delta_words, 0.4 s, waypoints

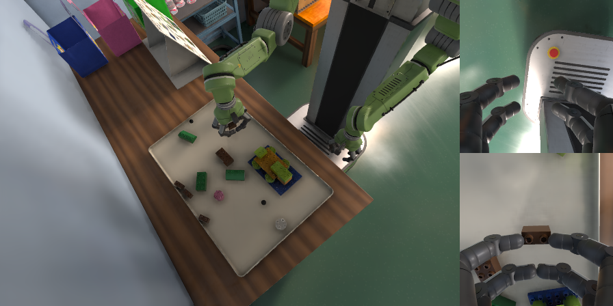R -106 709 440, 0 100 0, 88 0 48, 25, tips 19 -20 131, 18 21 131, -18 7 128, -18 -8 128. L 312 957 433, 0 100 0, -71 0 70, 40, tips 18 28 146, 18 -28 146, -18 -28 146, -18 28 146. Base. Camera 1516, -15 89 43, 99 17 0

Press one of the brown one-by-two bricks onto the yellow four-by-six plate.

R right 6 up 40 near 20 cw 11 close 15t500508496i500488494m500496498r500504498 L right 0 open 1t500500500i500499500m500499500r500501500 B500500500
